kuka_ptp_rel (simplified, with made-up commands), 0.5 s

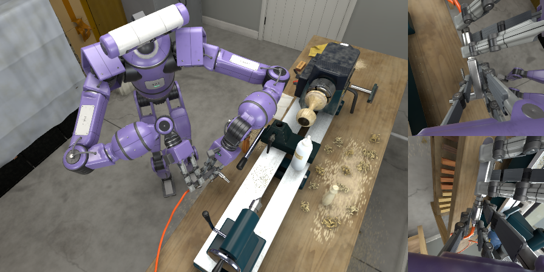R joints 86 46 -59 128 -149 93 -39, 573 41 118, 68 19 -71, 51 57 65, 20. L joints 70 73 -38 114 -83 72 -5, 536 120 95, 4 -48 -88, -85 -48 22, 22. Torso joints 423. Camera 1079 -7 1050, -60 13 -79, 28 96 -6

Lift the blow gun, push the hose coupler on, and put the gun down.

R: PTP_REL {A1 0.06, A2 -0.99, A3 -0.38, A4 -0.16, A5 -0.43, A6 0.51, A7 0.55}
R: GRIP(35.0)
L: GRIP(0.0)
